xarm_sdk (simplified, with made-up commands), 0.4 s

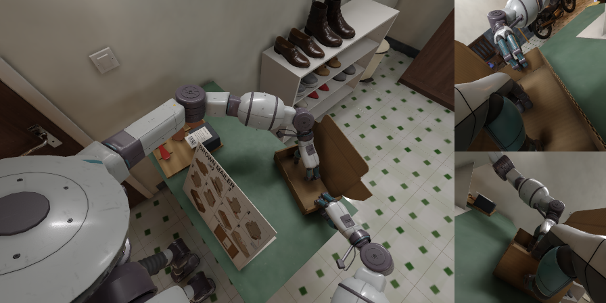R 705 -212 846, 17 51 -84, 27 80 54, 8, tips 22 46 151, 29 73 153, 6 75 152. L 788 -47 823, 0 -1 -100, 23 97 -1, 68, tips 21 -13 153, 30 -101 155, 6 -103 155. Base. Camera 308 -216 1735, 26 44 -86, 79 -61 -7
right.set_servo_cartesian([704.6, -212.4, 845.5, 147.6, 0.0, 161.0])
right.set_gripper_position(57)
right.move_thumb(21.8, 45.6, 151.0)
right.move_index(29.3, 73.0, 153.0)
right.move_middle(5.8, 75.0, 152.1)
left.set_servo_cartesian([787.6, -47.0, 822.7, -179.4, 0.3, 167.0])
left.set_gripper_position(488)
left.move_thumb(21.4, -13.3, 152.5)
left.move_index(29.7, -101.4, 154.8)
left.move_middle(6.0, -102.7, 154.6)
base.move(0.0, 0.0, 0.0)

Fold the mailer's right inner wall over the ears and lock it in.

right.set_servo_cartesian([707.4, -207.7, 841.0, 157.4, -0.1, 161.7])
right.set_gripper_position(3)
right.move_thumb(24.1, 63.5, 144.5)
right.move_index(29.5, 61.9, 148.7)
right.move_middle(5.9, 74.2, 151.4)
left.set_servo_cartesian([787.0, -45.5, 805.9, -180.1, 0.1, 166.9])
left.set_gripper_position(459)
left.move_thumb(22.5, -18.3, 152.4)
left.move_index(29.7, -103.4, 154.8)
left.move_middle(5.5, -103.7, 155.2)
